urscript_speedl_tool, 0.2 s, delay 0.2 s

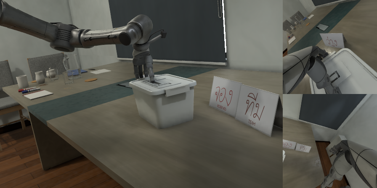R 16 -192 661, 0 100 0, 98 0 -18, 104, tips 9 -10 133, 25 112 135, 7 113 135, -11 113 131. L 2 233 1100, 12 98 -18, 29 -21 -93, 104, tips 8 14 131, 25 -116 132, 6 -117 133, -12 -117 129. Camera 373, -3 25 97, 99 14 0

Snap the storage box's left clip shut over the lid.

speedl(in_tool([0.000, 0.000, 0.000, 0.00, 0.00, 0.00]), a=5) # right
rq_move(0) # right
set_thumb([0.000, 0.000, 0.000]) # right
set_index([0.000, 0.000, 0.000]) # right
set_middle([0.000, 0.000, 0.000]) # right
set_ring([0.000, 0.000, 0.000]) # right
speedl(in_tool([-0.010, 0.049, -0.181, -0.01, -0.04, 0.21]), a=5) # left
rq_move(0) # left
set_thumb([0.000, 0.000, 0.000]) # left
set_index([0.000, 0.000, 0.000]) # left
set_middle([0.000, 0.000, 0.000]) # left
set_ring([0.000, 0.000, 0.000]) # left
